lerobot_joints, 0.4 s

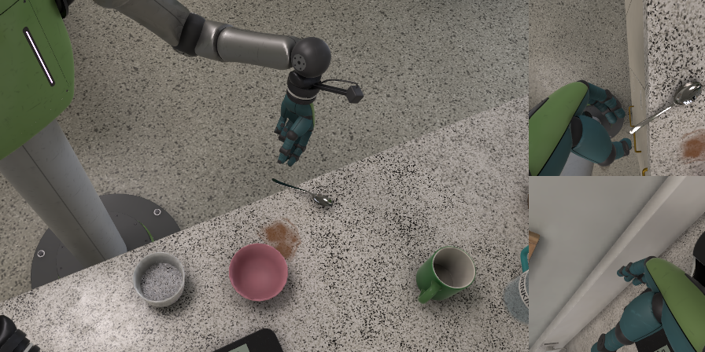R joints 28 29 -12 129 18 -80 129, 587 -198 303, 73 66 -15, 56 -72 -42, 96, tips 15 -12 123, 21 106 124, 4 106 125, -13 107 122, -28 104 102. L joints 4 29 14 110 52 -111 103, 433 320 32, 15 -83 -54, 0 -55 83, 29, tips 15 -24 124, 24 -69 125, 6 -69 125, -10 -40 66, -21 -39 60. Camera 678 -141 954, -24 38 -89, 77 63 6
{"right_j1.pos": 27.9, "right_j2.pos": 29.3, "right_j3.pos": -12.3, "right_j4.pos": 128.6, "right_j5.pos": 18.4, "right_j6.pos": -79.6, "right_j7.pos": 129.1, "right_grip.pos": 100, "right_thumb_x.pos": 14.9, "right_thumb_y.pos": -12.0, "right_thumb_z.pos": 123.1, "right_index_x.pos": 21.1, "right_index_y.pos": 105.6, "right_index_z.pos": 124.2, "right_middle_x.pos": 3.9, "right_middle_y.pos": 106.3, "right_middle_z.pos": 125.3, "right_ring_x.pos": -12.6, "right_ring_y.pos": 106.7, "right_ring_z.pos": 121.6, "right_little_x.pos": -28.1, "right_little_y.pos": 104.4, "right_little_z.pos": 102.2, "left_j1.pos": 4.4, "left_j2.pos": 29.4, "left_j3.pos": 14.0, "left_j4.pos": 110.3, "left_j5.pos": 52.2, "left_j6.pos": -110.8, "left_j7.pos": 103.3, "left_grip.pos": 31, "left_thumb_x.pos": 14.9, "left_thumb_y.pos": -24.3, "left_thumb_z.pos": 124.3, "left_index_x.pos": 23.7, "left_index_y.pos": -68.6, "left_index_z.pos": 125.3, "left_middle_x.pos": 6.4, "left_middle_y.pos": -68.8, "left_middle_z.pos": 125.3, "left_ring_x.pos": -9.7, "left_ring_y.pos": -40.1, "left_ring_z.pos": 66.4, "left_little_x.pos": -21.4, "left_little_y.pos": -39.1, "left_little_z.pos": 60.0}

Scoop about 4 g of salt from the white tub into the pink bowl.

{"right_j1.pos": 27.9, "right_j2.pos": 29.3, "right_j3.pos": -12.3, "right_j4.pos": 128.6, "right_j5.pos": 18.4, "right_j6.pos": -79.6, "right_j7.pos": 129.1, "right_grip.pos": 100, "right_thumb_x.pos": 14.9, "right_thumb_y.pos": -12.0, "right_thumb_z.pos": 123.1, "right_index_x.pos": 21.1, "right_index_y.pos": 105.6, "right_index_z.pos": 124.3, "right_middle_x.pos": 3.9, "right_middle_y.pos": 106.3, "right_middle_z.pos": 125.3, "right_ring_x.pos": -12.6, "right_ring_y.pos": 106.7, "right_ring_z.pos": 121.6, "right_little_x.pos": -28.1, "right_little_y.pos": 104.3, "right_little_z.pos": 102.2, "left_j1.pos": 0.4, "left_j2.pos": 29.8, "left_j3.pos": 17.4, "left_j4.pos": 97.2, "left_j5.pos": 71.7, "left_j6.pos": -99.0, "left_j7.pos": 96.7, "left_grip.pos": 30, "left_thumb_x.pos": 15.0, "left_thumb_y.pos": -24.6, "left_thumb_z.pos": 124.1, "left_index_x.pos": 23.7, "left_index_y.pos": -68.7, "left_index_z.pos": 125.2, "left_middle_x.pos": 6.5, "left_middle_y.pos": -68.3, "left_middle_z.pos": 125.4, "left_ring_x.pos": -9.7, "left_ring_y.pos": -40.2, "left_ring_z.pos": 66.6, "left_little_x.pos": -20.7, "left_little_y.pos": -39.0, "left_little_z.pos": 59.3}
